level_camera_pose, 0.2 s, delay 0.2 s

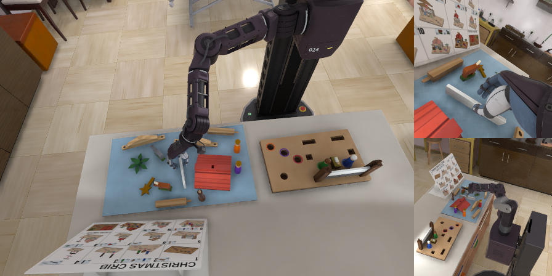R -159 797 326, 5 97 -24, -98 0 -21, 20, tips 13 23 105, 20 56 105, 6 56 105, -8 34 56, -18 33 50. Base. Camera 1597, -6 87 48, 100 7 0
R460699331505597476402500479020t500500500i500500500m500500500r500500500l500500500 B500500500

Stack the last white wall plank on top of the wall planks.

R460705331506597476402500479020t500499500i501500500r500500499
